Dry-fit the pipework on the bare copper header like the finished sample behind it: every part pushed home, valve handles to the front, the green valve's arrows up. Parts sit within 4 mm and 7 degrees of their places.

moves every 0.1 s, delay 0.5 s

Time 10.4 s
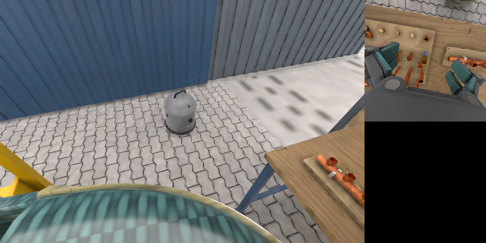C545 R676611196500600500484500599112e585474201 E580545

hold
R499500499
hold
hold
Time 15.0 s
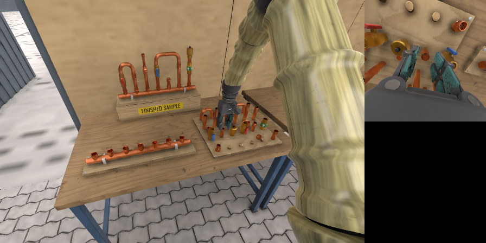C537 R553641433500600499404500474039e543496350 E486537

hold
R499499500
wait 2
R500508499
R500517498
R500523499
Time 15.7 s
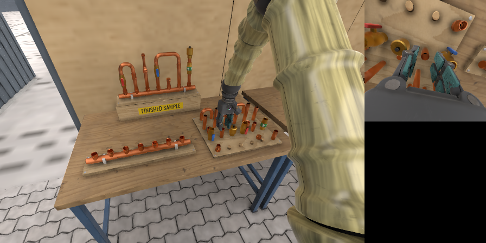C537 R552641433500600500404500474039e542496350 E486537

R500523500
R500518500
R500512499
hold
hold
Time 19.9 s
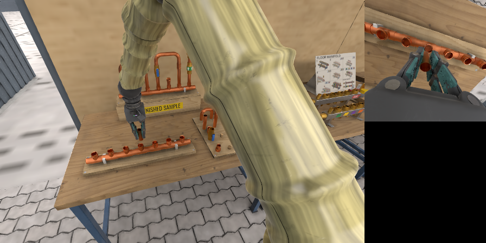C537 R443629403501600500404501474018e494490329 E486537

R448500485e490522514
R453501487e490523515
R465505490e494522514
R479507494e495516509
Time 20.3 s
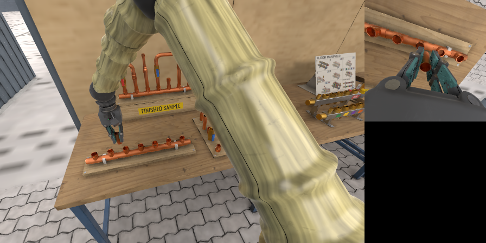C537 R420628396501600500404501474018e490496332 E486537

R491505497
hold
hold
hold
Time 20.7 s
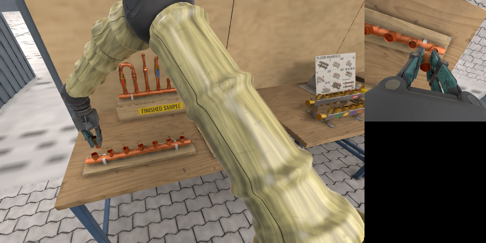C537 R397629390501600500403501474018e485507339 E486537

hold
hold
hold
hold
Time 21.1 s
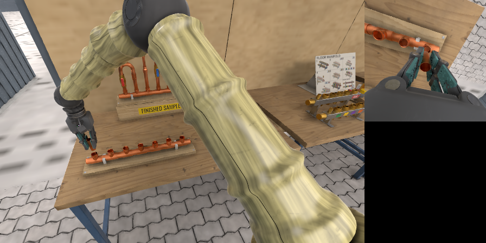C537 R395630389500600500403500474018e484509340 E486537

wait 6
R500502496
R500505494
R500508494e500503502
R500509496e502506506
R500509498e504507508
R500508500e504507508
R500509500e501507506
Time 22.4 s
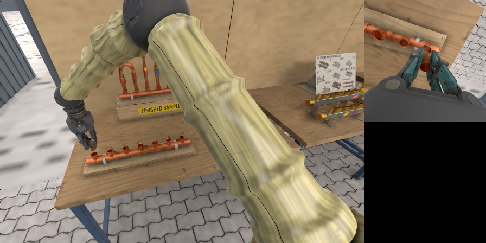C537 R395631388500600500403500474018e484509340 E486537

R500511499e499506504
R500512499
R501512499
hold
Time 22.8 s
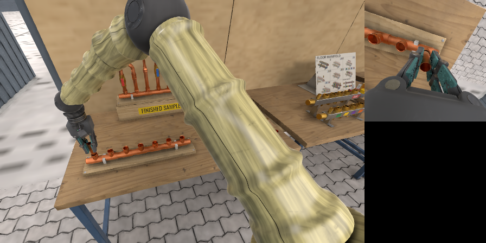C537 R395635387500600500403500474018e485511342 E486537

R501502499
hold
hold
R500500500500500500500
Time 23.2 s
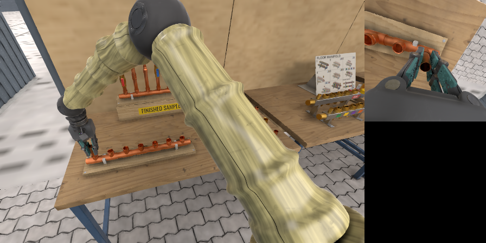C537 R395639387500600500403500474018e485514344 E486537

hold
hold
hold
R500500500500500500517
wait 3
R500498500
R500494499
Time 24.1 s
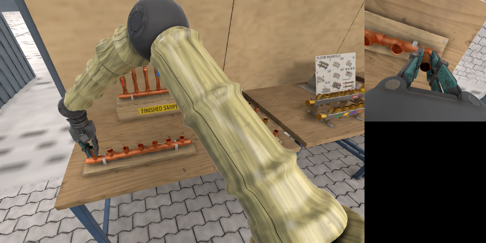C537 R395640387500600500403500474018e484515344 E486537

R500488499
R500482499
R502477500
R505474502
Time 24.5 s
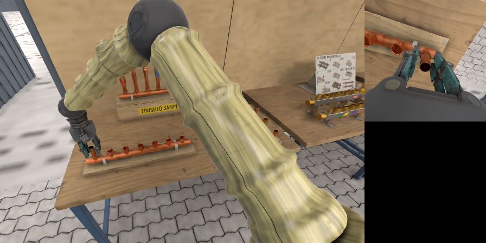C537 R395641387500600500403500474035e484515344 E486537

R513475506500500500504
R527484513e525488506
R539493519e532491512
R547498524
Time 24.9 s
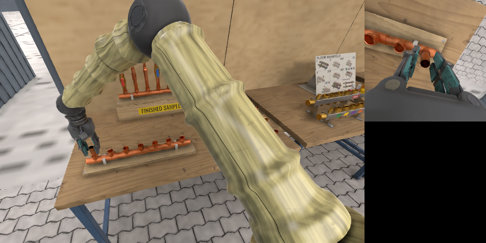C537 R395636387500600500403500474036e485512343 E486537

R550500525
R551501524
R551502524e537496512
R551502525e538498512
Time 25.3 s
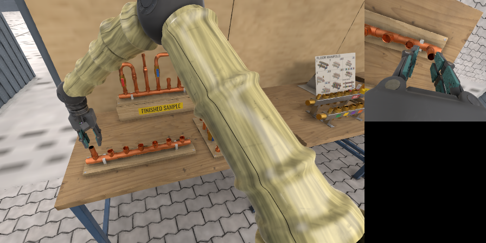C536 R401626390500600501403500474040e492506343 E486537

R552502525e537498510
R551500525e536499509
R551500525e536500508
R550501525e535501508
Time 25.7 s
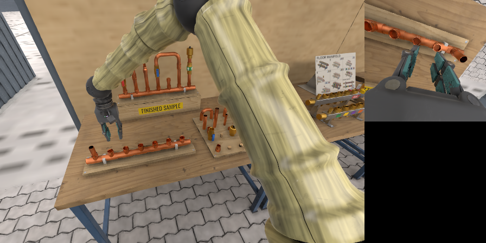C537 R422626400499600500404500474039e508502347 E486537

R551502525e535502507
R551501524e535503506
R551501524e534504505
R550501525e533505505
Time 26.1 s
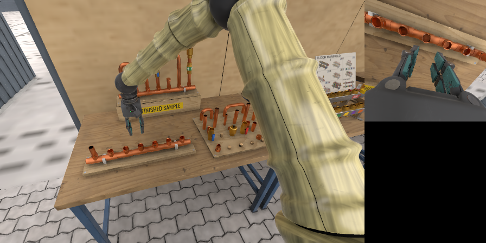C537 R444627411499600500403499474039e524501352 E486537

R550501525e533506505
R551501525e533507504
R551501525e532508503
R551501525e531510503
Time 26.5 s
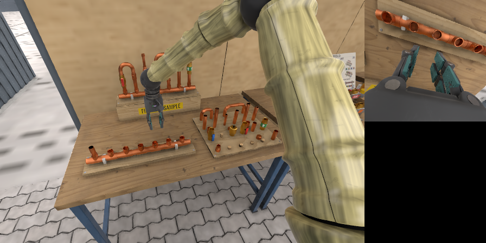C537 R466628421500600500403500474039e541502355 E486537

R550501525e530510503
R550502525e529511503
R550502524e527512502
R547503522e525513502
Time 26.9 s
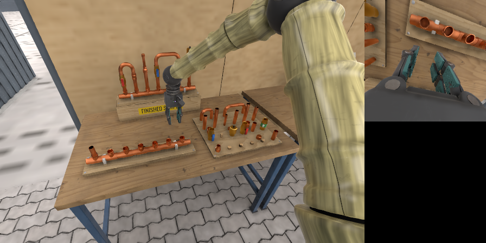C537 R489629432499600500404499474040e556504356 E486537

R540504520
R528506514
R516507507
R505503503
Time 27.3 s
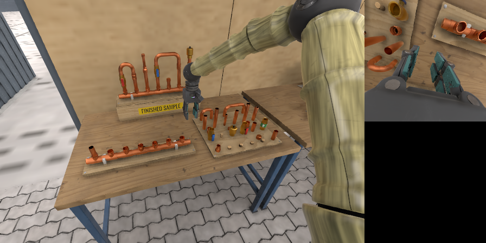C537 R513629444500600500403500474039e572511358 E486537

R500500500
hold
hold
hold
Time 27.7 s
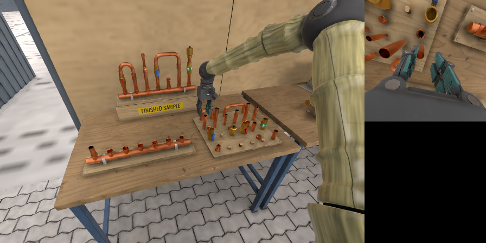C537 R529632451500600500403500474040e579515358 E486537

R500508500
R500517500
R500524500
R499524500
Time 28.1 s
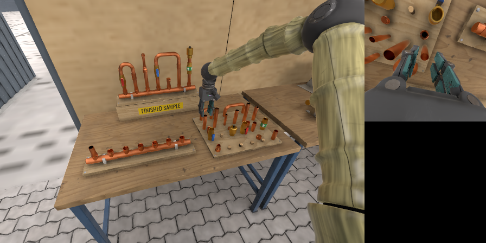C537 R530632451500600500403500474039e579515359 E486537

R500519499e500511506
R500511500
R500505500
hold
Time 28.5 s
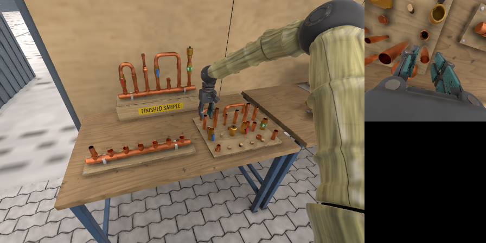C537 R530637452500600500403500474039e578516360 E486537

hold
R499499499500500500461
hold
hold
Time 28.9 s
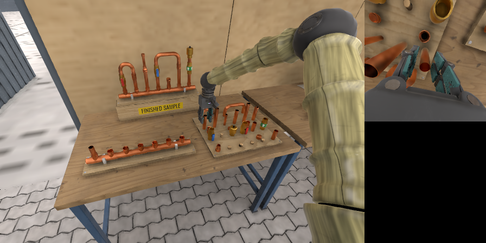C537 R530644452500600500403500474040e577521362 E486537

R500500500
R500499500
R500493500
R500485500
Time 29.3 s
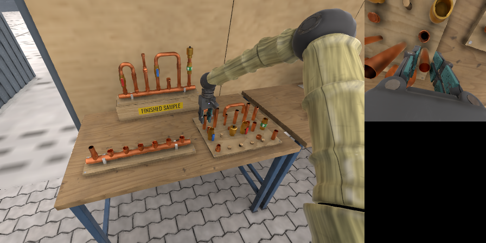C537 R530644451500600500403500474023e577521362 E486537

R499477499
R498472498
R494470497
R487472493e498486493
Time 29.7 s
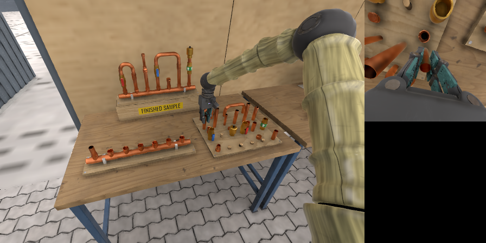C537 R530644451500600500403500474018e577521362 E486537

R473480487e491487495
R462489481e482486496
R454494478e475487497
R452495476e473488498
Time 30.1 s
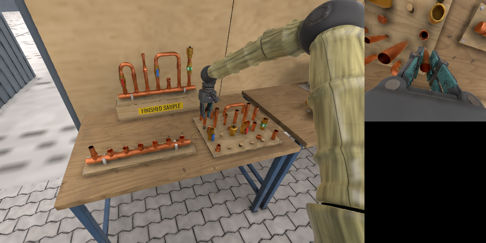C537 R529634451500600500403500474018e578516360 E486537

R452496476e473489498
R452496476e472490498
R451497476e471491497
R451496476e470491497
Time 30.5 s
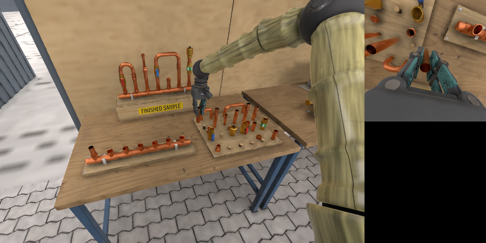C537 R514627444500600500403500474018e571508356 E486537

R452495476e470492497
R452496476e469493496
R452497476e468495496
R452497476e468495495
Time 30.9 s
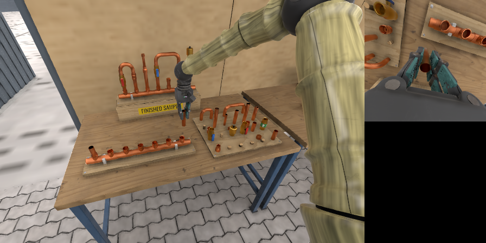C537 R496626435500600500403500474018e562505356 E486537

R452496476e468496495
R452496475e467497494
R452496476e466498493
R451496476e466499493
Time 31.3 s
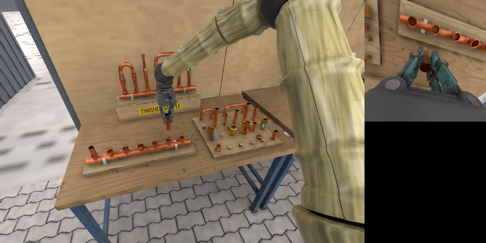C537 R475624425500600500403500474018e548501354 E486537

R452496476e466500493
R452496476500500500500e466501493
R452496477e466502492
R452497477e466503491
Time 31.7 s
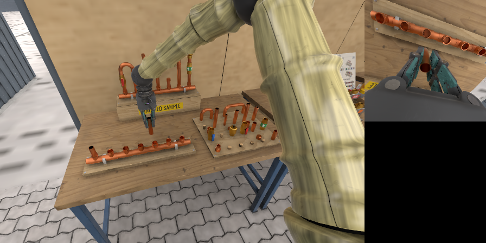C537 R451622414500600500403500474018e530498351 E486537

R455499478e468505491
R460500479e472505492
R471502485
R482505491
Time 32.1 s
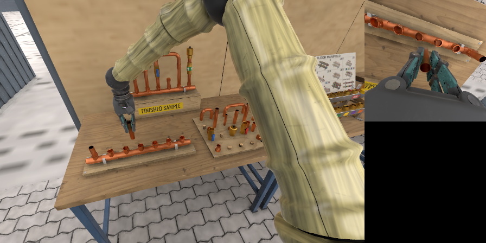C537 R430621404501600500403501474018e515499347 E486537

R492504496
hold
hold
hold
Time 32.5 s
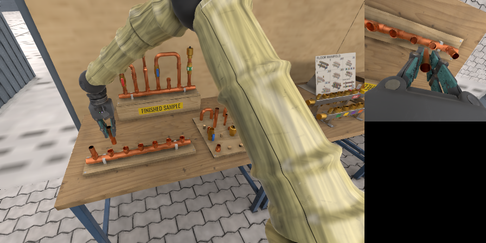C537 R414621396501600500403501474018e505500345 E486537

hold
R500502496
R500505492
R500508492
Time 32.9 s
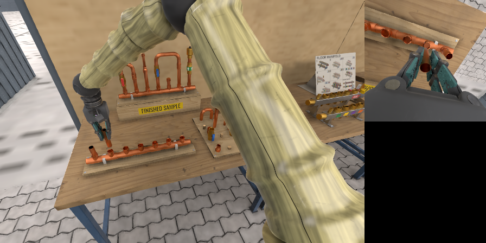C537 R411622395500600500403500474018e501502344 E486537

R500509495
R500509497
R500509499
R500509500
R500511500
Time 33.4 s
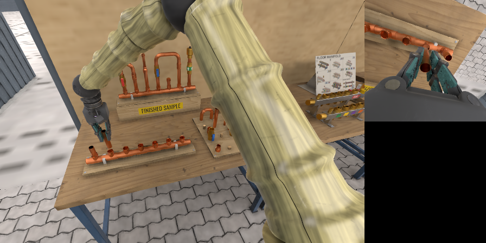C537 R411623393500600500403500474018e500501343 E486537

R500512500
R500511500
R500506500
hold
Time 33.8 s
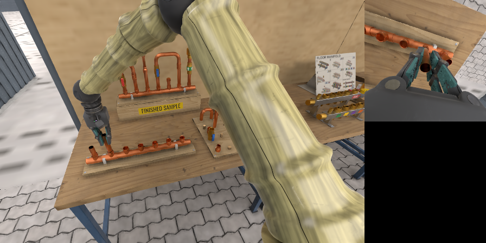C537 R411628391500600500403500474018e499503344 E486537

hold
R500500500
hold
hold
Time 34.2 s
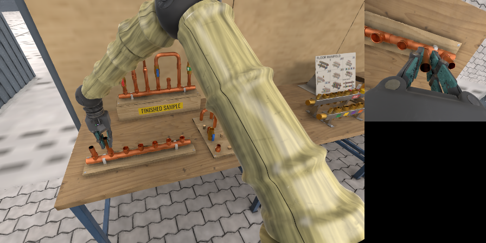C537 R411632392500600500403500474018e498505345 E486537

hold
R500500500500500500516
hold
hold
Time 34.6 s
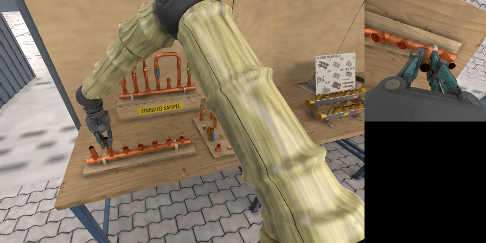C537 R411632392500600500403500474018e498504345 E486537

hold
R499498500
R500494499
R500488499
R500481499
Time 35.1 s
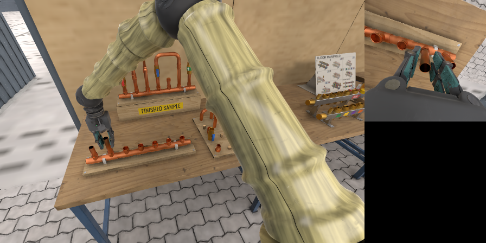C537 R411632392500600500403500474035e498504344 E486537

R502476501
R506473503
R514475506500500500505
R527483513e525491504
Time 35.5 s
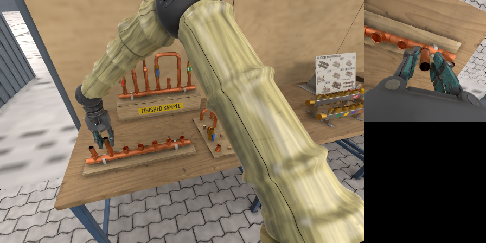C537 R411629391500600500403500474035e498503344 E486537

R538492519e532494509
R547499523e536496511
R551501525
R551501524
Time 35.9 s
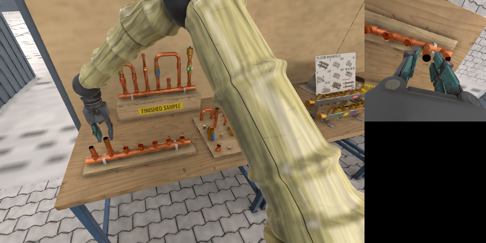C537 R413620392500600500403500474035e501499342 E486537

R551501525
R551502525e537501509
R551502525e537503509
R551501525e536503507
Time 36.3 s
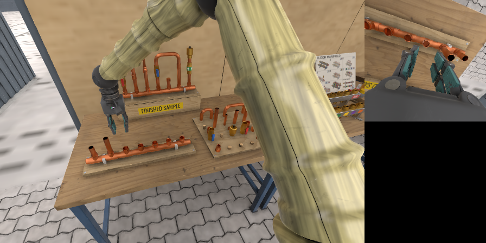C537 R430617401500600500403500474040e514495344 E486537

R550501525e535503506
R550501524e534504506
R551501525e534505505
R550501525e533506504
